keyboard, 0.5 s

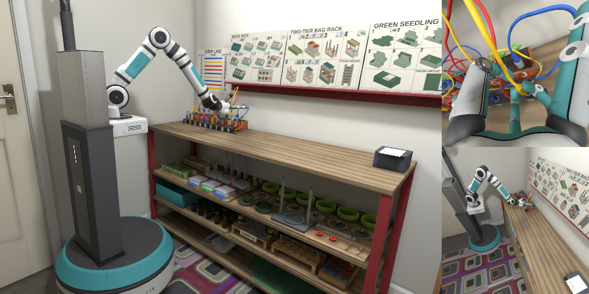R 69 276 1762, 53 41 74, -11 90 -42, 21, tips 0 -18 133, 113 -37 129, 12 15 132, -12 15 133, -113 -37 129. Base. Camera 1173, 1 27 96, 100 -2 0

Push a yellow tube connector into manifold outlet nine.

> d7 f18 w12 i3 e2 x15 middle -1 0 1 ring 1 0 0
